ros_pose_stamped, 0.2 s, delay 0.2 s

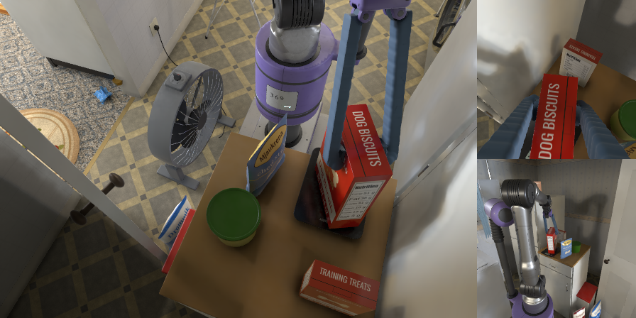R 587 265 743, 46 21 -87, 43 -90 0, 72. Camera 963 180 1331, -43 -20 -88, -35 94 -5
pose: {position: {x: 0.5874, y: 0.2646, z: 0.7429}, orientation: {x: -0.942, y: -0.211, z: -0.254, w: 0.055}}
gripper: {position: 0.0717}

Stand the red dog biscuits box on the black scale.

pose: {position: {x: 0.6027, y: 0.2715, z: 0.7341}, orientation: {x: -0.954, y: -0.213, z: -0.207, w: 0.046}}
gripper: {position: 0.0672}
